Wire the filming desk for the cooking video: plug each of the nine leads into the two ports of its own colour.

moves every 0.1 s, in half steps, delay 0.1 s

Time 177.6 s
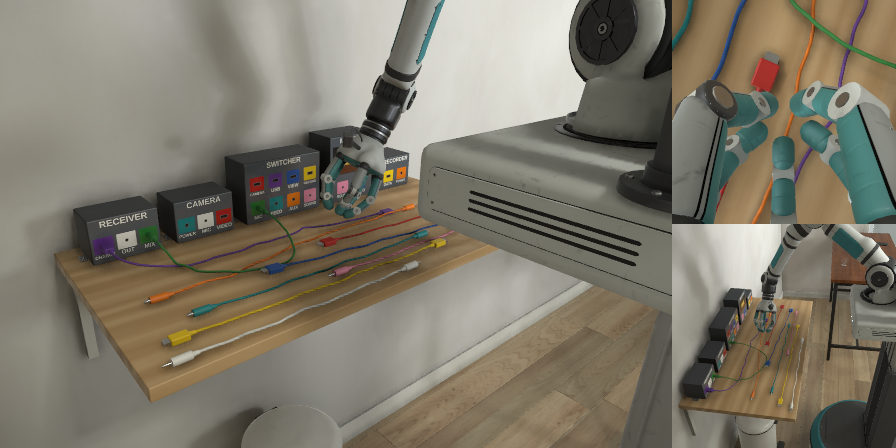C522 R503584491456584468478524594026t500479646i520493646m513517646r487517647l480493647e552448456

R519514497497484527500
R513514497497488521500
R507510496498492513500
R504506496498498507500
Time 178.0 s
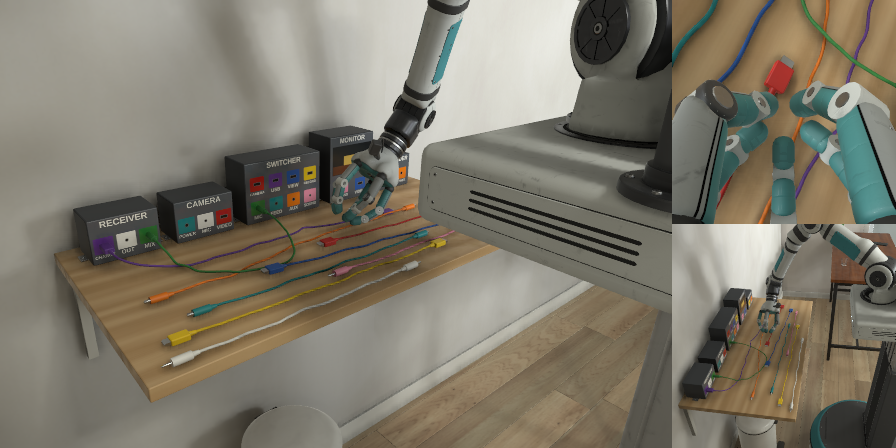C522 R506587490445573459462522590026t500479646i520493646m513517646r487517647l480493647e557456463

R503502497500500503500
hold
hold
hold
hold
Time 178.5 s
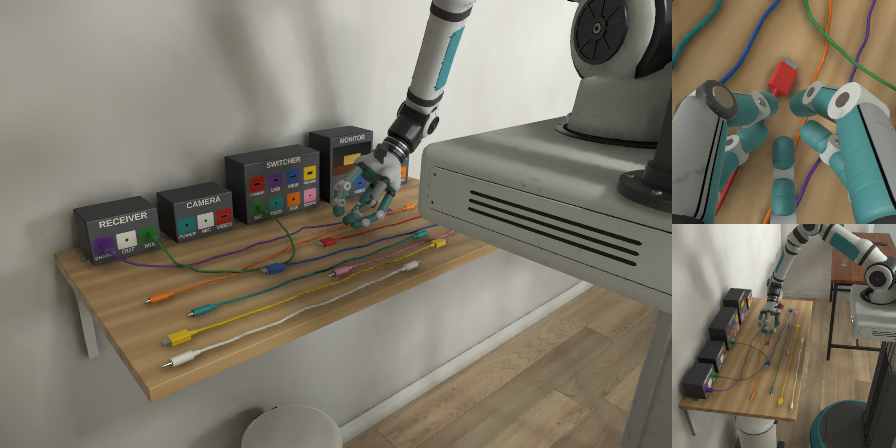C522 R507588490443571458460521589026t500479646i520493646m513517646r487517647l480493647e557457464

hold
R500498497
hold
R500498497
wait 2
R496502493
R488504487
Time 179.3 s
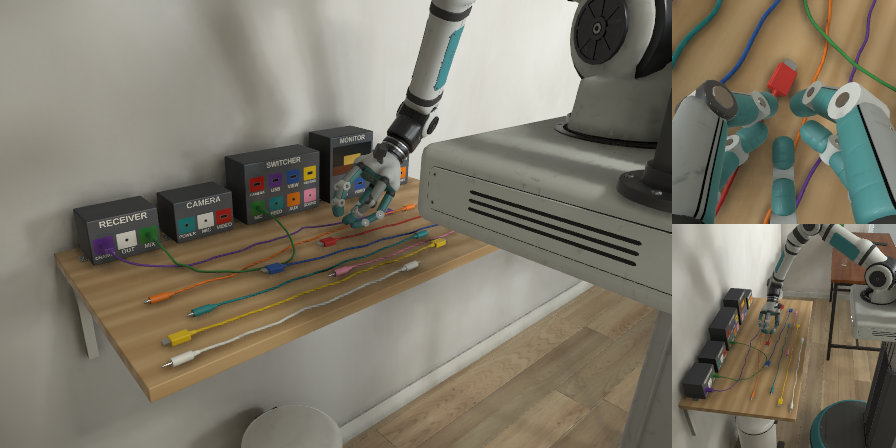C522 R506588489443571458460521589026t500479646i520493646m513517646r487517647l480493647e557457464

R481508479
R478512472
R478514472499500499500
R482514476
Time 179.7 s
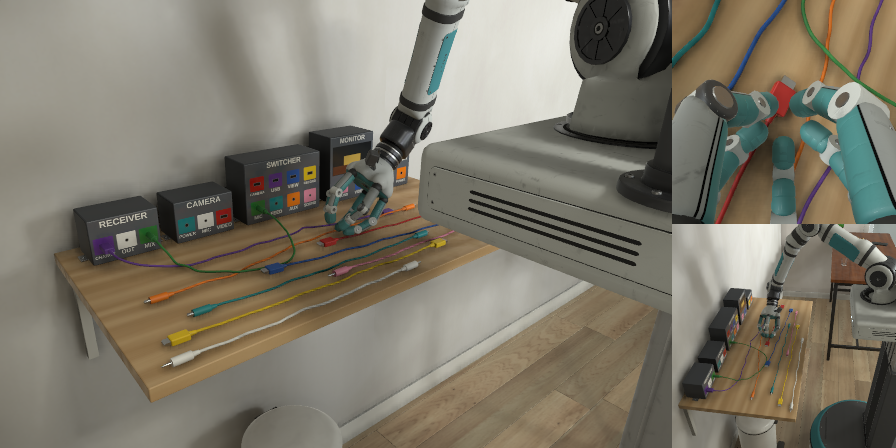C522 R502590485444571457460522589026t500479646i520493646m513517646r487517647l480493647e554458463

R490516485
R496514493
R499510499
R501508499t500501500i499501500m499499500r501499500l502501500
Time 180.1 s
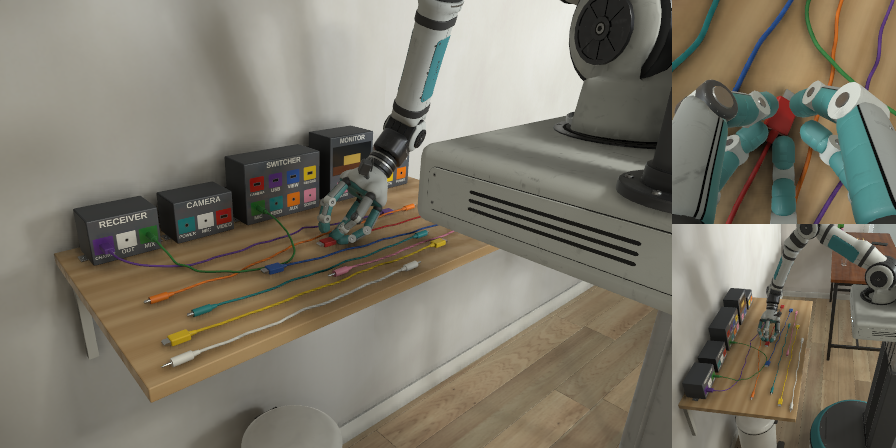C522 R500594482444571457460522589025t500479646i520493646m513517646r488516646l481493646e552459463

R501508499t500504500i496502500m497496500r502497500l504502500
R501510499r501497501
R503508500t500504500i495501500m497496500r500497501l502502501
R503506500t500504501i495501500m497496500r500498502l501503502
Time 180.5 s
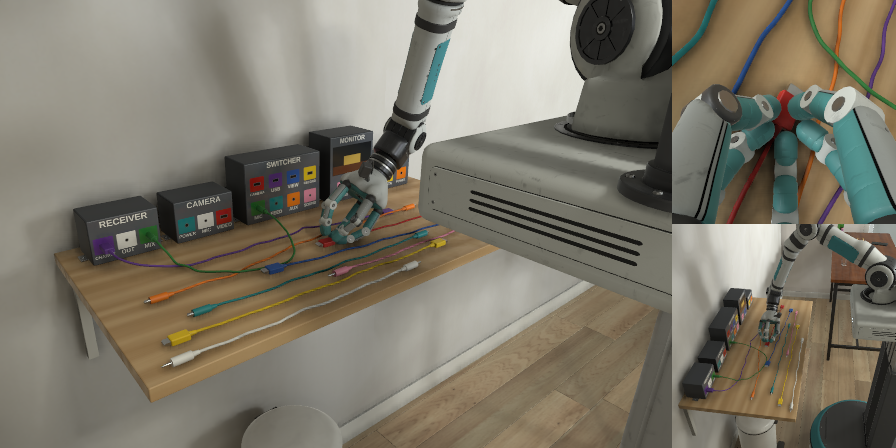C522 R500595483444571457460522589016t500483646i517495647m510514647r494512645l487493645e552461464

R504506499t500504500i495501500m497496500r499497501l501503501
R504506499t500505500i495502500m497496500r499497501l502504501
R504508499i495502500m496495499r496500501l502504501
Rt500501499i495502500m498499499l497502501
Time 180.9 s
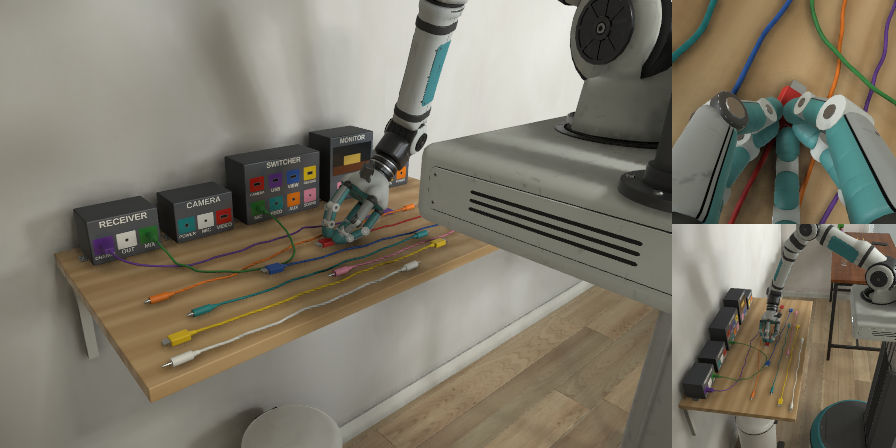C522 R500596483444571457460522589011t500485648i512496647m510511648r496510646l491494646e552461464

R501508499i493502501
Ri492503501l496502500
Ri492503500
Rt500508496i489504492m492492494r501495497l505506497
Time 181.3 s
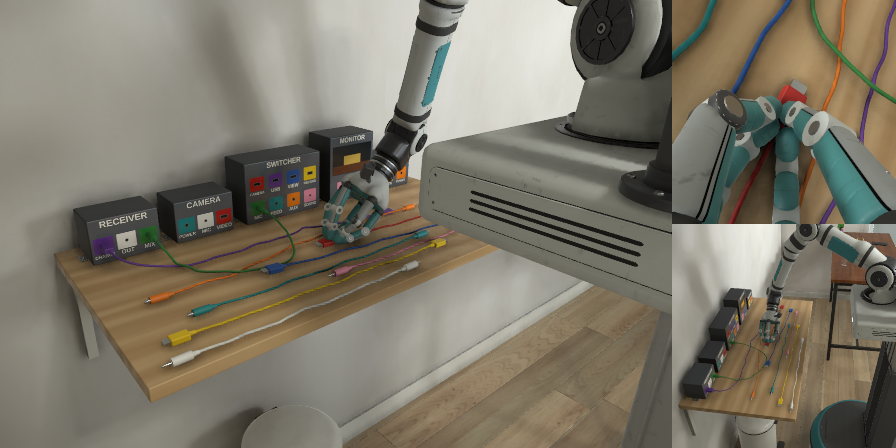C522 R500596483444571457460522589011t500484647i507497650m510511648r496510645l491493645e552462465

hold
hold
R503504497r501495498
R503500497
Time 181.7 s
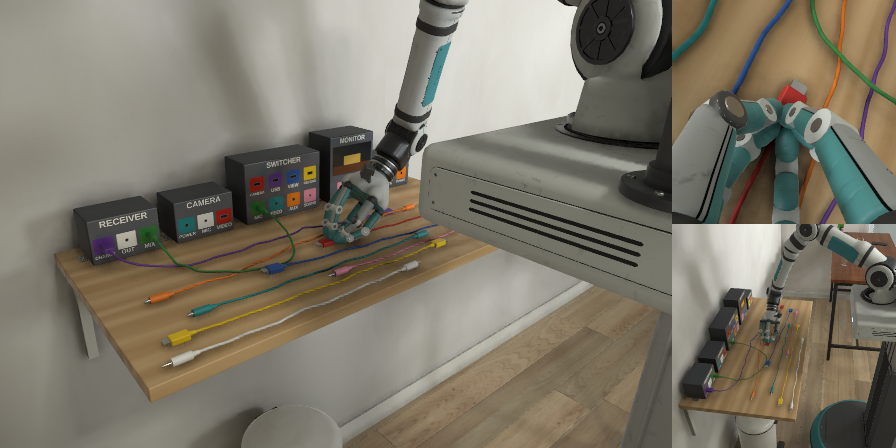C522 R501596483444571457460522589009t500486647i506497648m509510647r496509644l491494645e552462465

R501498499
R501494499
R501488499i492503495
R501482499
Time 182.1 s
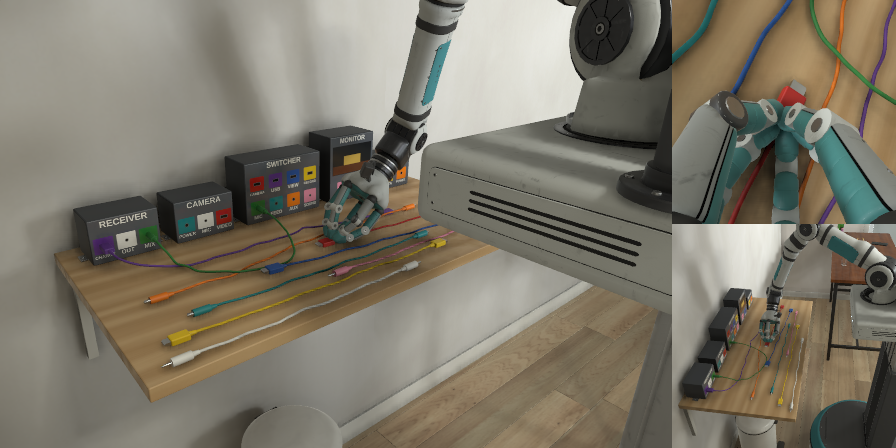C522 R501595483444571457460522589009t500487646i505498647m508510647r496510645l491495646e552461464

R503478497i491503494m493492494r502493496l507504495
R503476497t500507497i490504494m492491494r503492496l508505495
R501474499t500508496i489504493m492490493r504491495l509505494
R501474499t500509495i488504492m491489492r505490494l510505493
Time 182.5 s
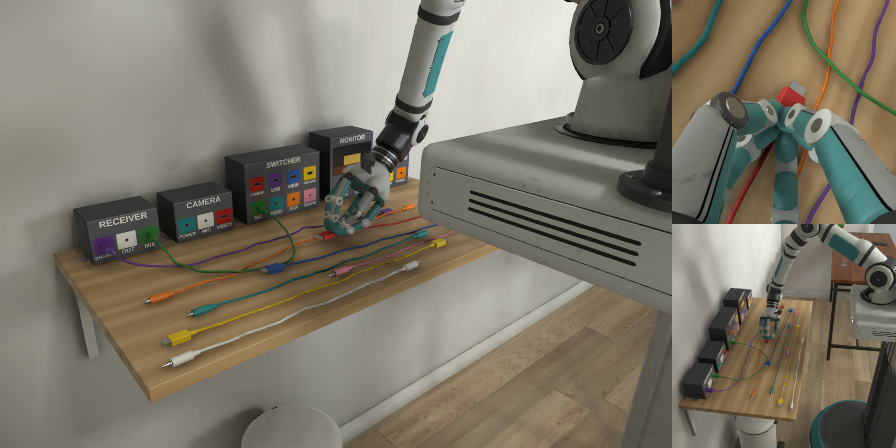C522 R501591483444571457460522589008t500487646i504498647m508510647r495510645l491495645e553458463

R501482499t500509495i486505492m491488492r506489493l512506493
Rt500510494i485505490m490487490r506488492l513506491
Rt500511494i484505490m489486490l514507491
Rt500502500i502500500m500501500r497501501l497501501
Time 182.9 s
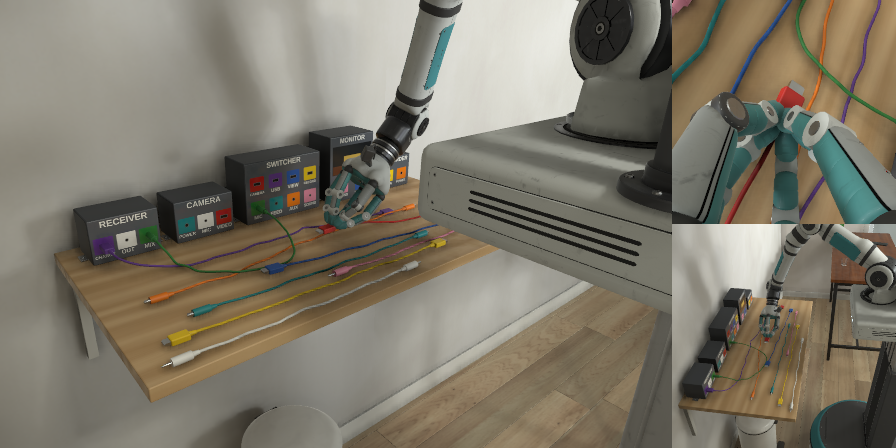C522 R501588483444571457460522589007t500488646i503499647m507510647r495510645l491495646e553455462

R500498497t500504500
R496494496500502500500
R491490490500506500500t500506499i500499500m499498499
R479486476500510500500t500507499m499498499
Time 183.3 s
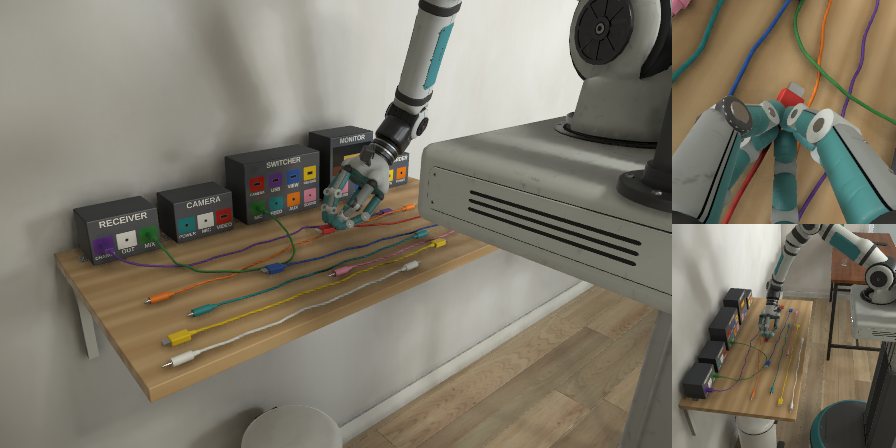C522 R500587483444571458461522589011t500488647i506499647m509512648r493512646l488496647e553455461

R467484465501516499500t500507499i499499500
R456484456501524499500t500509495i489502494m493490494r505492495l510503495
R449484449501528499500t500524482i469508475m481473476r517475478l530509477
R465490464501518499500t500535467i457511451m473461453r525464456l542513455
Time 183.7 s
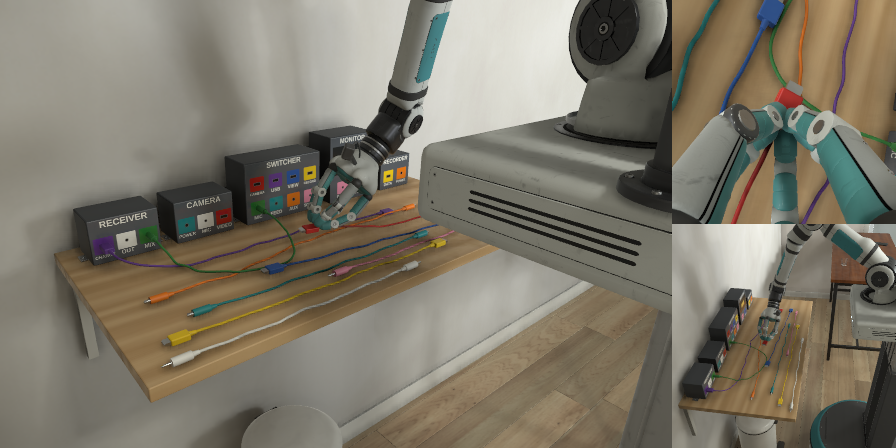C522 R492584475439572467475522594008t500491648i505501646m507512647r494511646l489496646e550449456

Rt500529476i464510463m478467464r520469467l535513466
Rt500537465i457512446m473461446r524461449l543515448
R503498500500500500500t500536465
hold
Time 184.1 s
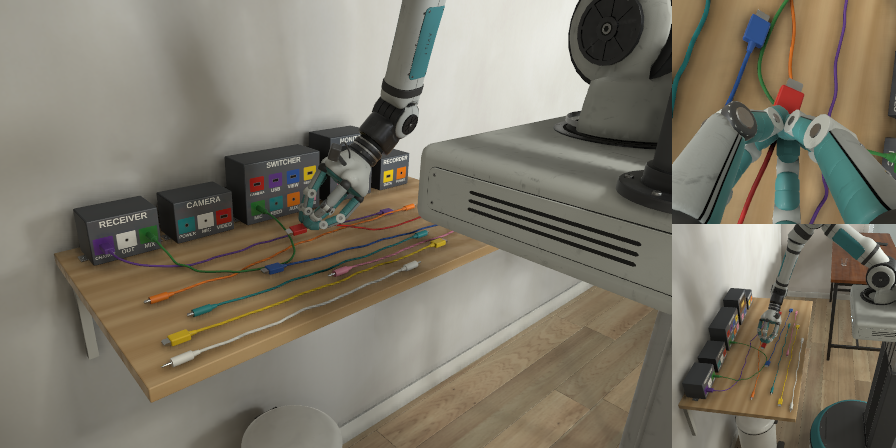C522 R488584472438572470480522596004t500493646i500502644m507510646r497511645l491496645e547446453

hold
hold
hold
R500496497500502500500
R496494493500504500500
